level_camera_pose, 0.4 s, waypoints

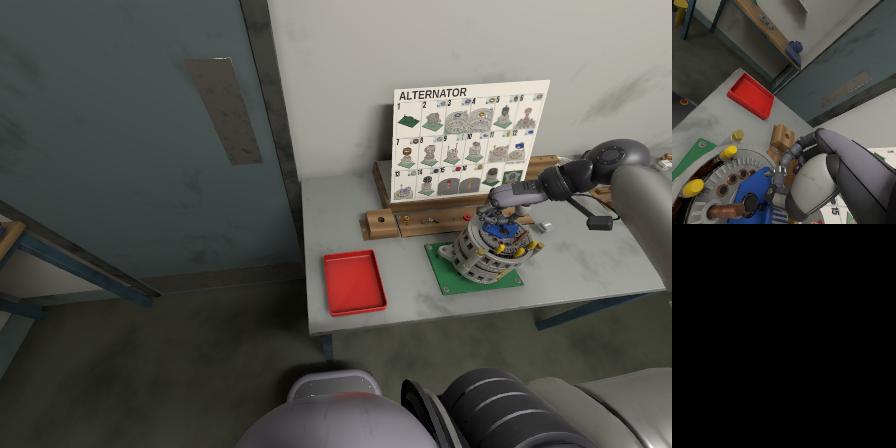R 337 428 312, 0 100 0, -96 0 27, 4, tips 15 27 90, 15 49 92, 5 37 55, -9 35 49. Base. Head -6 54. Camera 614, 0 81 58, 100 0 0
R584607328500600500404500527004t500500500i500500500m500500500r500500500 B500500500 E500500

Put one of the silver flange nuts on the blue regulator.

R584609328500600500404500527000t500503499i500497498m500501499
